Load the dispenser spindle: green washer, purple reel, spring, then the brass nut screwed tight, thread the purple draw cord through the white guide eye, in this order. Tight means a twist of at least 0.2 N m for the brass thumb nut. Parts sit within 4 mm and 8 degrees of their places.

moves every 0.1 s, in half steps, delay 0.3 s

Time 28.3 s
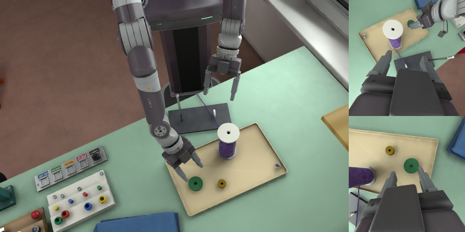C560 R487760339541582461427504432060e454658403 L513724393479577439405500532079e527613447

hold
R501498502498500501500
hold
hold
hold
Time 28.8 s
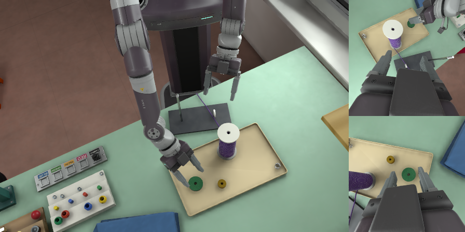C560 R487757334547576454430501429060e452660404 L513724393479577439405500532079e527613447

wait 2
R501504502 Le498496488
R502510499
R504518499
R504526499
R505530496
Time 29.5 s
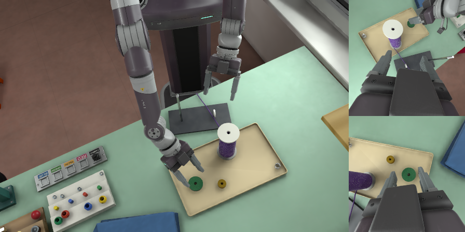C560 R487758334546576454430500429060e452661404 L513724393479577439405500532079e527613446

R503534497
R503532497
R502528499
R501522502
R499516503
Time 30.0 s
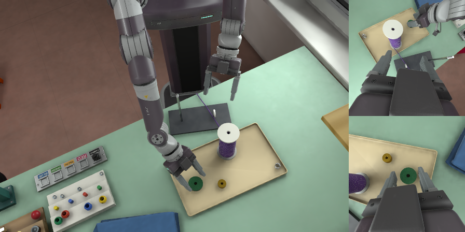C560 R489766333546576454430500429060e453669403 L513724393479577439405500532079e527612446

R499510503
R499508503
hold
hold
R499504503
